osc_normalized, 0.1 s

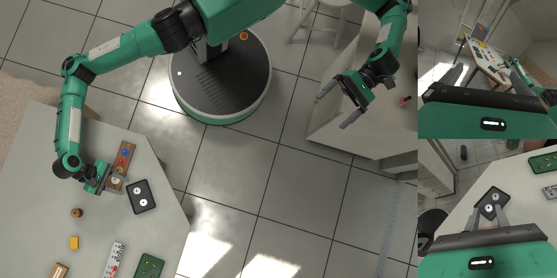R 388 -663 889, 60 45 -66, 60 -80 0, 37. L 557 22 1123, 20 -98 -10, -90 -22 38, 110. Camera 597 -429 2179, -15 9 -99, 52 85 0

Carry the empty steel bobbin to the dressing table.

[0.091, 0.017, -0.042, -0.004, -0.001, -0.025, 0.32, 0.000, 0.001, 0.000, 0.000, 0.000, 0.000, -1.00]
